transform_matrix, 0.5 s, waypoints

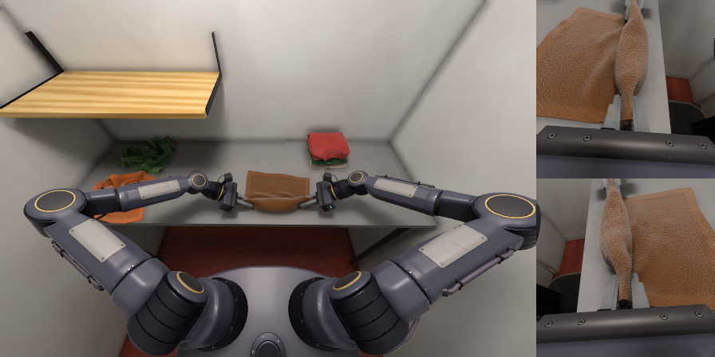R 419 -146 827, 1 78 -62, 100 -5 -6, 14. L 416 77 827, -1 -78 -62, -100 -3 5, 12. Base. Head 0 52. Camera 48 0 1467, 61 0 -79, 0 -100 0
right matrix: 0.078 0.997 0.007 0.419 0.621 -0.054 0.782 -0.146 0.780 -0.057 -0.623 0.827; gripper: 0.014
left matrix: 0.064 -0.998 -0.007 0.416 -0.622 -0.035 -0.782 0.077 0.781 0.055 -0.623 0.827; gripper: 0.012
base: 0.000 0.000 0.000
head: 0.000 0.908

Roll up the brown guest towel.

right matrix: 0.454 0.891 0.012 0.418 0.435 -0.233 0.870 -0.147 0.778 -0.390 -0.493 0.849; gripper: 0.007
left matrix: 0.445 -0.895 -0.008 0.423 -0.444 -0.214 -0.870 0.079 0.777 0.391 -0.493 0.849; gripper: 0.006
head: 0.002 0.906
